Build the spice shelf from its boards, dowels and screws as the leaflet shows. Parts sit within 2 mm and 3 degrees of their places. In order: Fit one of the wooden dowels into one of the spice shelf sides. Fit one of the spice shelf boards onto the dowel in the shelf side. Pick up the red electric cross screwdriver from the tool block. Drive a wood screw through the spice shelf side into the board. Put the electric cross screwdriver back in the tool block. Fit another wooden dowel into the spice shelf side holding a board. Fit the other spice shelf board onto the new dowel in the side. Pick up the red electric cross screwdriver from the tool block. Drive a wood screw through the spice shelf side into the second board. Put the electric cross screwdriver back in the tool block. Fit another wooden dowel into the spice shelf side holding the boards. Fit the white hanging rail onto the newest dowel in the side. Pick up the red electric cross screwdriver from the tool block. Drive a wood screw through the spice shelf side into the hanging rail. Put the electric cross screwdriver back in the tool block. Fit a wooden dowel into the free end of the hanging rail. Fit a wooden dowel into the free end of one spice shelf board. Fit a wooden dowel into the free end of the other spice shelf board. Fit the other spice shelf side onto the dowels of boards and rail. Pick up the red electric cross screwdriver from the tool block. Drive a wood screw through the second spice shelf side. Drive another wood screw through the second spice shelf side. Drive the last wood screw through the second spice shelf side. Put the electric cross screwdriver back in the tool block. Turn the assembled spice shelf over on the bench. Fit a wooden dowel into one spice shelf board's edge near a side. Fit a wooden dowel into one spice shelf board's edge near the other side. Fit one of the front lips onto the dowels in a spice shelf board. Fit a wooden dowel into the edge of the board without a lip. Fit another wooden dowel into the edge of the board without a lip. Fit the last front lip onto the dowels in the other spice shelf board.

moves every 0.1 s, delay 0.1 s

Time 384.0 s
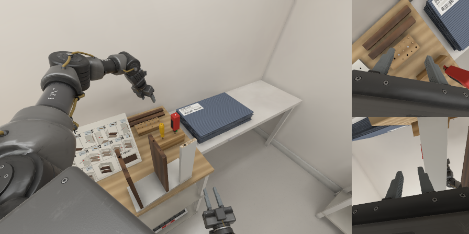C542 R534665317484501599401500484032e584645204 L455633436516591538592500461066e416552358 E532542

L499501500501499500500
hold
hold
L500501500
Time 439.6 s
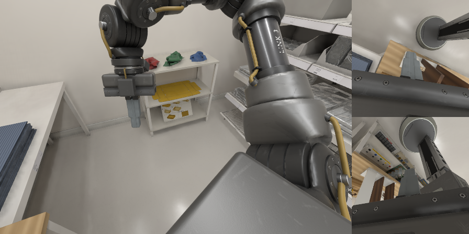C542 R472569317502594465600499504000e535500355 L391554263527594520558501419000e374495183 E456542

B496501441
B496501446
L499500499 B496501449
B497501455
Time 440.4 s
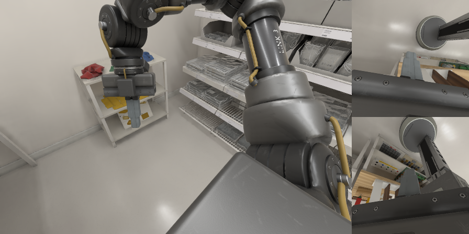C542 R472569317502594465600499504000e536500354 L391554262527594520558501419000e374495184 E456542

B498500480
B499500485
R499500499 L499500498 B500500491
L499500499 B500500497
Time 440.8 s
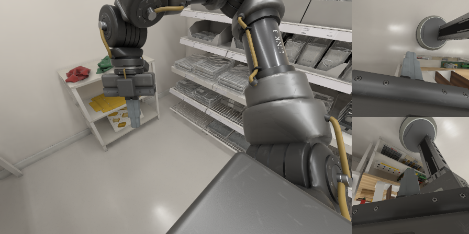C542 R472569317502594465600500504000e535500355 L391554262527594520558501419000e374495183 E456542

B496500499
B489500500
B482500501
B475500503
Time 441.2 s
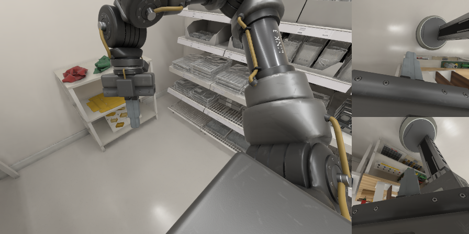C542 R472569317502594465600499504000e537500353 L391555262528594520558500419000e376495181 E456542

B468500504
B461500504
B455500503
B450500502
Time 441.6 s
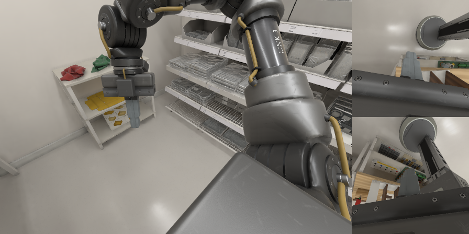C542 R471569317502594465600499504000e535500354 L390554262527594520558500419000e374495182 E456542

B445500502
B440500502
B436500502
B433500501
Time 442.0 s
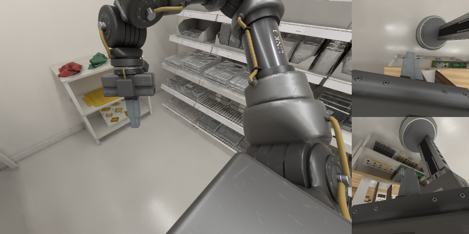C542 R471569317502594465600499504000e537500352 L390554262527594520558500419000e377495180 E456542

B431500501
B429499501
B428499501
B428500499
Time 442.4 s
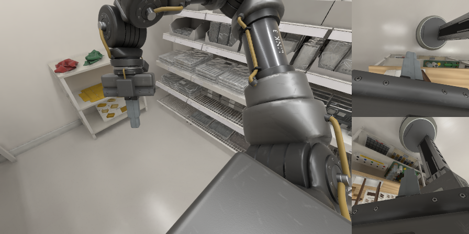C542 R471569317502594465600499504000e537500352 L390554262527594520558501419000e377495180 E456542

B428500499
B429500500
B431499500
B434500500
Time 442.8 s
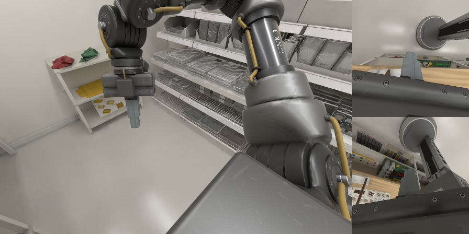C542 R471569317502594465600499504000e537500352 L390554262527594520558501419000e376495180 E456542

B438500499
B442500499
B446500500
B452500499
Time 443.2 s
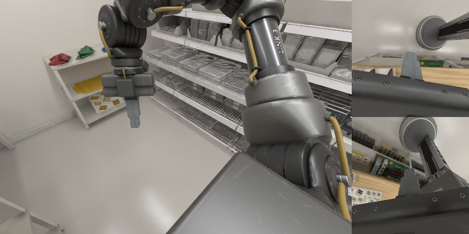C542 R471569317502594465600500504000e536500353 L390554262527594520558501419000e375495181 E456542

B457500500
B463500500
B470500500
B477500500
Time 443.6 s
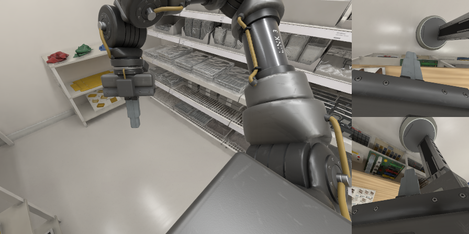C542 R471569317502594465600500504000e534500355 L390554262527594520558501419000e373495183 E456542

B484500500
B491500499
B500500502
B510500511
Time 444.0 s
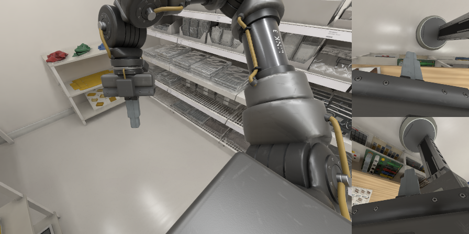C542 R471569317502594465600500504000e534500355 L390554262527594520558501419000e373495183 E456542

B521500525
L496502501 B531501539
R495501501 B540501551
R495500500 B548502561
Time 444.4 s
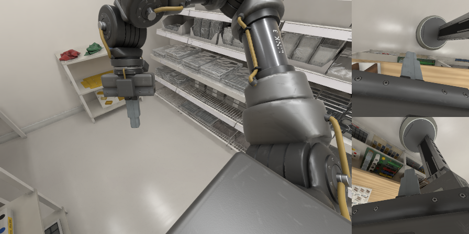C542 R471569317501594465600500504000e533500355 L390554262527594520558501419000e373495183 E456542

R496500500500499500500 L497501500 B553503568
B556503573
L499500498 B557503572
B555503571
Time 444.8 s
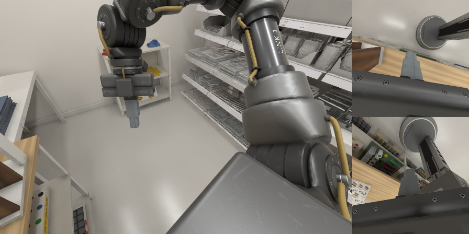C542 R471569317502594465600500505000e534500355 L390554262527594520558501419000e374495182 E456542

B550503566
B543502556
B535502545
L504498499 B525501532
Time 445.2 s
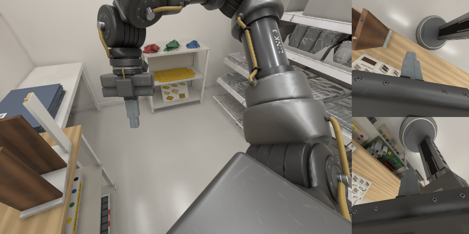C542 R471569317502594465600499505000e532500356 L390555261528594520558500419000e374495181 E456542

R504499499 B513500516
R505499499 L504498500
R506499499500501501500
hold
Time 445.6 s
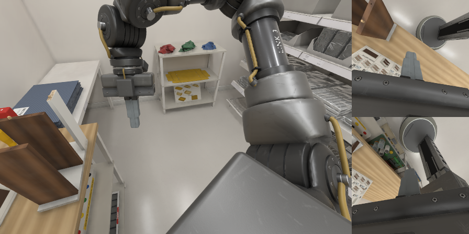C542 R472569317502594465600499505000e535500354 L391555262528594520558500419000e375495182 E456542

hold
hold
hold
hold
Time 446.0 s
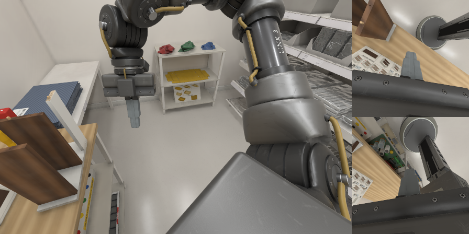C542 R472569317501594465600500504000e535500355 L390554262527594520558501419000e374495183 E456542

hold
hold
R500505500e500505500 L500505500e500505500
R499514500e500514500 L499514500e500514500
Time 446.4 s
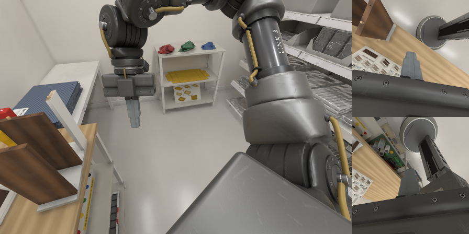C542 R471569317501594465600500504000e535501355 L390554262527594520558501419000e373496183 E456542

R499521500e500521500 L499521500e500521500
R500521500e500522500 L500521500e501522500
R501516500e500517500 L501516500e501517500
R501508500e500509500 L501509500e500509500
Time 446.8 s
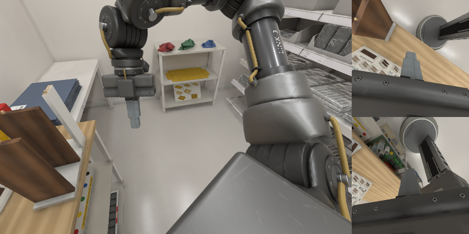C542 R472569317501594465600500504000e535501355 L390554262527594520558501419000e374496182 E456542

Re500502500
hold
hold
R500501500
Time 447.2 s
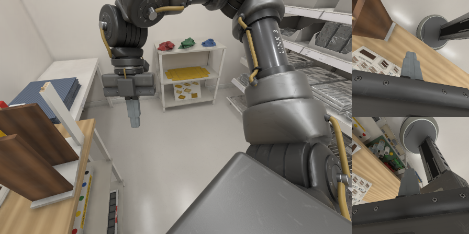C542 R472569317501594465600500504000e535500355 L390555262527594520558501419000e374495183 E456542

hold
E506500
E526500
E557500
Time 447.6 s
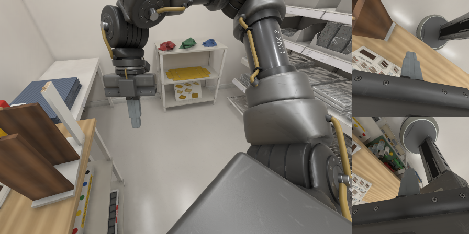C542 R474569318500594465600500501000e539501354 L391555265528594519556501417000e372495187 E458542

E591500
E619500
E635500
E636500
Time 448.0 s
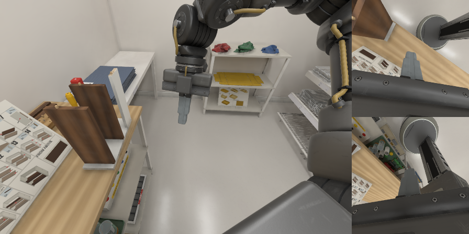C542 R515569319485594469590500457000e590501323 L418555308533594505514501401000e366495245 E484542

E623500
E598500
E563500
hold
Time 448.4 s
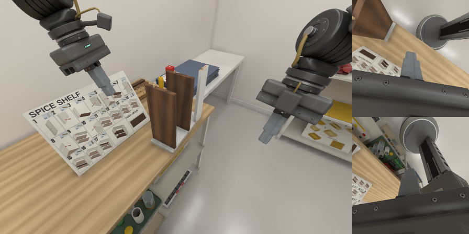C542 R554569301472594479561500421000e622501272 L462555335532594490468501405000e388495302 E510542

hold
hold
hold
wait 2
L491502501501496500500
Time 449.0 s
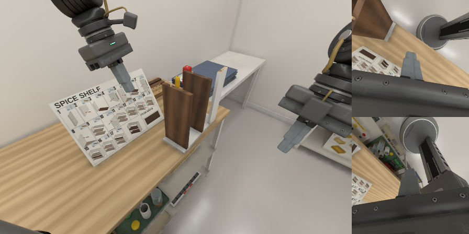C542 R557569299472594480558500419000e624501267 L466555337532594488464501407000e391495307 E513542

L481505503503492500500
L467508508505486500500
L457509514506482500500
L451508522507479500500
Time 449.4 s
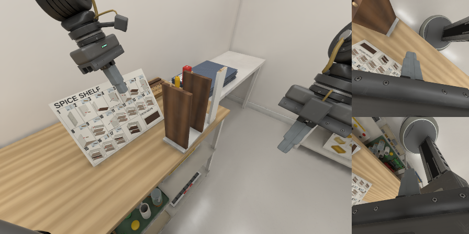C542 R557569299471594480558500419000e624501267 L459556338533594495474504404000e384498304 E513542

L450506529507478500500
L450506536507477499500e474517485
L450506541507476498500e477517487
L450507543507477497500e481518491
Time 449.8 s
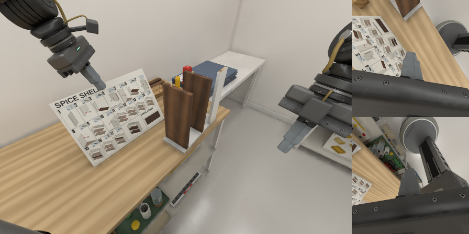C542 R557569299472594480558500419000e624501267 L440559349532594514504513401000e371506298 E513542

L450508544506477497500
L453511543505479497500
L456513542504480497500
L459516540503482496500
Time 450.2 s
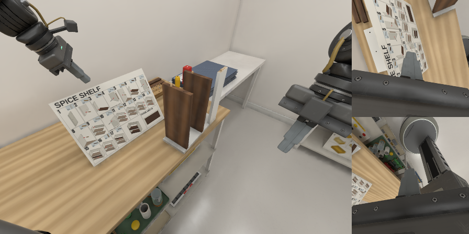C542 R557569299472594480558500419000e624501267 L418563368529590532538520410000e364515296 E513542

L459519539503482496500
L459525539502482496500
L459531539501482496500
L462537538500483495500e500524514
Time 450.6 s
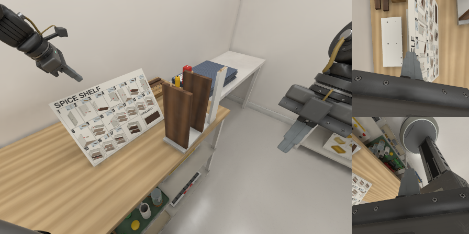C542 R557569299472594480558500419000e624501267 L403570382526588540558519421000e362520298 E513542

L465542535500484495500e500529516
L469545529499486496500
L473547524498487497500
L478549520497488497500
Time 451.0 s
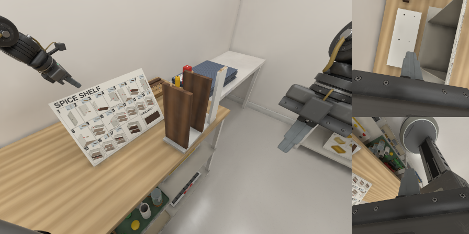C542 R557569299472594480558500419000e624500267 L389587395523587544575514435000e363530304 E513542

L482552517497488497500
L485557513496488497500
L487561510495489497500
L490561507495490497500
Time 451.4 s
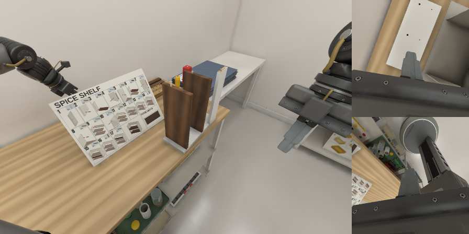C542 R557569299472594480558500419000e624500267 L380611403519589543586506450000e367542312 E513542

L493556504496490498500
L496543501497493499500
L499528500498496499500
L500513500
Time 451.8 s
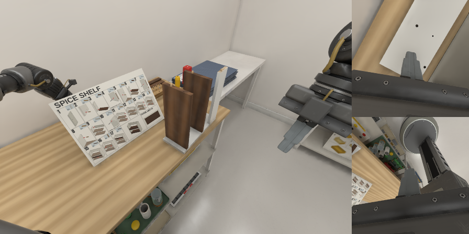C542 R557569299472594480558500419000e624500267 L377631404516591539592501460000e370550317 E513542

L500504500500499500500
hold
hold
L498502497
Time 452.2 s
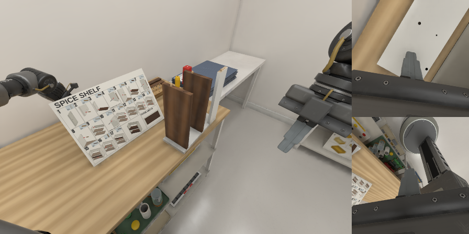C542 R557569299472594480558500419000e624500267 L377633404516591539592500461000e370551317 E513542

L496505493
L493509489
L492511489
L494513492
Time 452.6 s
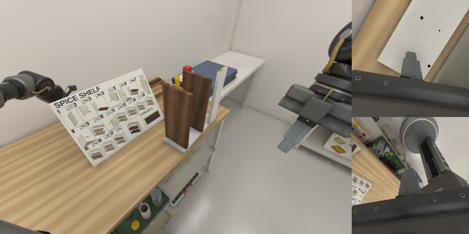C542 R557569299472594480558500419000e624500267 L375636401516591539592500461000e368552315 E513542

L497514496
L500513499
L500512500
L501508500
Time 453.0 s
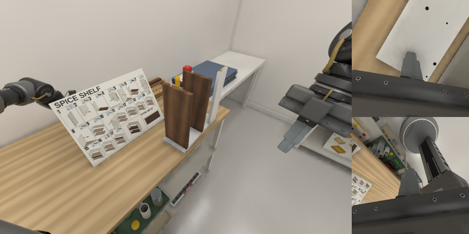C542 R557569299472594480558500419000e624500267 L373641400516591539592500461000e367555314 E513542

L500506499
hold
hold
hold
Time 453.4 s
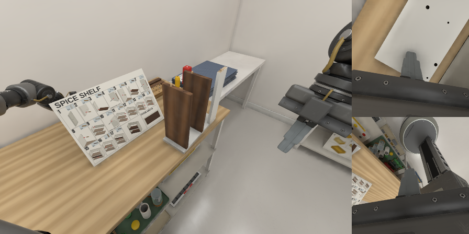C542 R557569299472594480558500419000e624501267 L373642400516590540592501461000e367556314 E513542

L500505499
L499506498
L497507496
L494507493
L489508489
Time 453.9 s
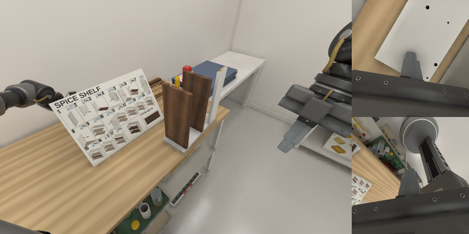C542 R557569299471594480558500419000e623501267 L373642400516590540592501461000e366556313 E513542

L485508486
L481508482
L479508480e488496486
L477508478e486497485
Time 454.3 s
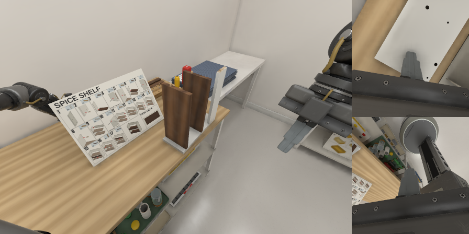C542 R557569299471594480558500419000e623501267 L368642395517590540592501461000e361555308 E513542

L476508477
L476508476
L476508477
L477508477
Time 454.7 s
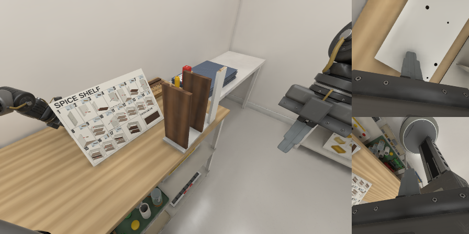C542 R557569299471594480558500419000e623501267 L361642388516590540592501461000e357555302 E513542

L477508478498499500500
L478508477
L478508477
L477508476
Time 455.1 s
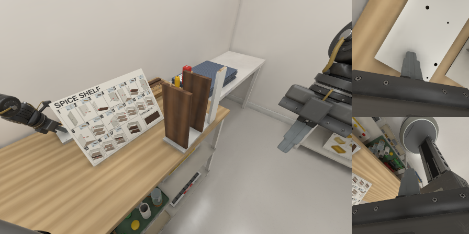C542 R557569299471594480558500419000e623501267 L352642379517590540592500461000e351555293 E513542

L477508476
L477508476
L477508476
L477508476
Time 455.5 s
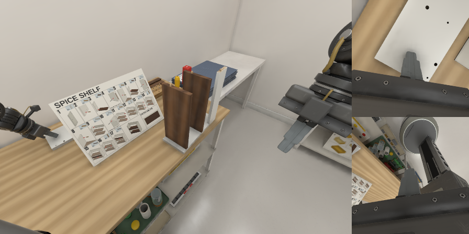C542 R557569299471594480558500419000e623501267 L345642371517590540592500461000e348556287 E513542

L477508476
L477508476
L478508477
L478508477
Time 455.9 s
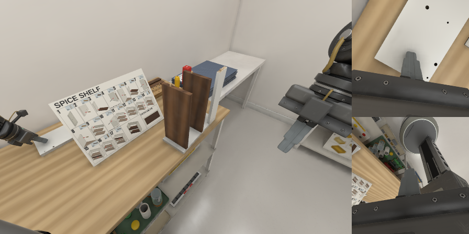C542 R557569299471594480558500419000e623501267 L337642362517590540592500461000e344557278 E513542

L478508477
L477508475
L477508475
L477508475
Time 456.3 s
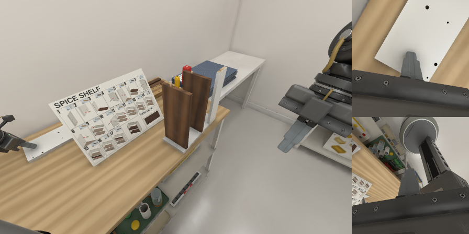C542 R557569299471594480558500419000e623501267 L329642353517590540592500461000e343558271 E513542

L477508476
L478508477
L478508477
L478508477
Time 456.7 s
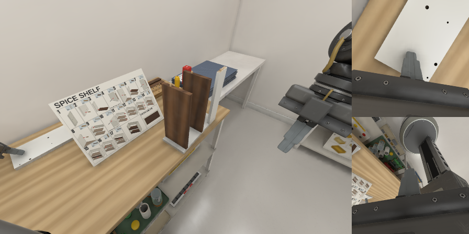C542 R557569299471594480558500419000e623501267 L321642345517590540592500461000e342559267 E513542

L478508476
L477508476
L477508475
L477508476
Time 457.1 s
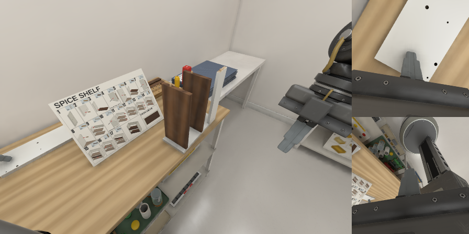C542 R557569299471594480558500419000e623501267 L313642337517590540592500461000e341559263 E513542

L478508476
L478508477
L479508477
L480508479
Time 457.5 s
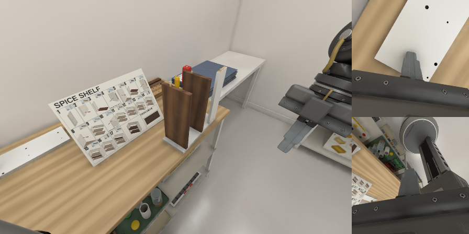C542 R557569299471594480558500419000e623501267 L307642329517590540592500461000e341559262 E513542

L482508481
L485508485
L489508489
L493508493
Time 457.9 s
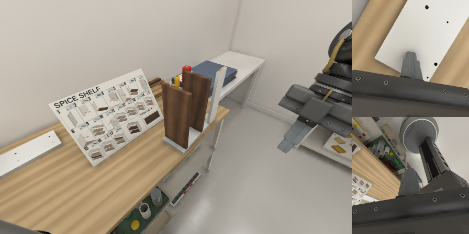C542 R557569299471594480558500419000e623501267 L300642322517590540592500461000e341558262 E513542

hold
hold
E508500
E532500
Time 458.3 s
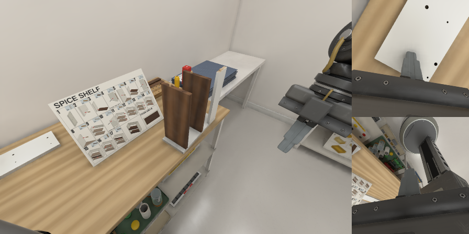C542 R557569299471594480558500418000e623501266 L300642323517590540592500461000e341558263 E513542

E564500
E594500
E610500
E607500
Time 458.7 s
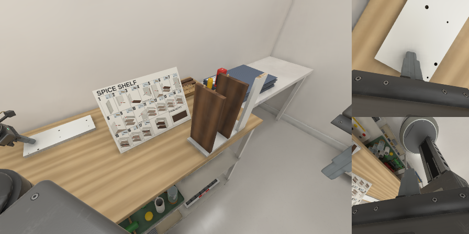C542 R577569275466594491527500404000e628501223 L342642383529590532574500433000e361558313 E532542

E585500
hold
hold
hold
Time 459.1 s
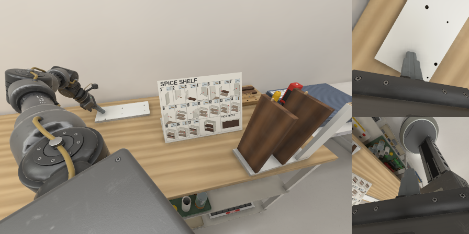C542 R586569251465594501499500400000e621501187 L391642420537590523552500415000e390558348 E549542

hold
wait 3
L496506499
L497504499
L499500500499500501500
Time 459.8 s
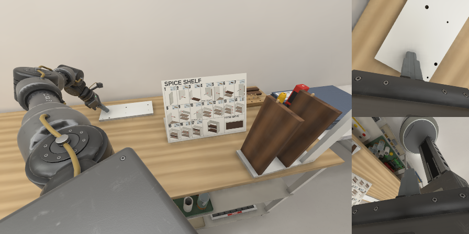C542 R587569250465594501498500400000e621501185 L394642422537590522551500414000e391558349 E549542

L500494500500500500500
L502486500e499500498
L502480499
L502482500
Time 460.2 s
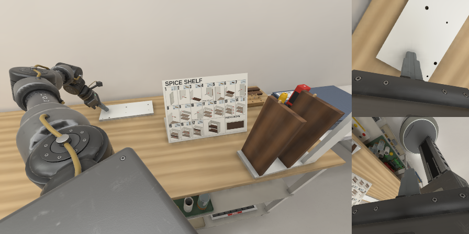C542 R587569250465594501498500400000e622500184 L395640421537590522551500414000e391558347 E549542

L501489499
L501495500
hold
L500500500500500499500
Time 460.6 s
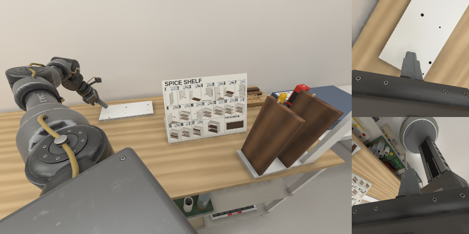C542 R587569250465594501498500400000e621500184 L395635421537590522551500414000e391557348 E549542

hold
hold
hold
B500500505
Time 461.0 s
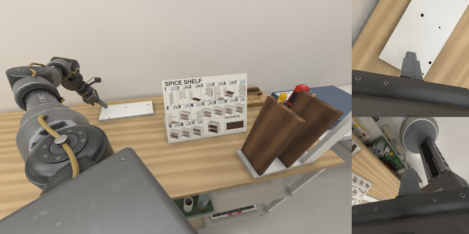C542 R587569250465594501498500400000e621500184 L395635421538590522551500414000e391557348 E549542

B500500518
L498500500 B500500536
R499500501 B500500551
L497501500 B500500559
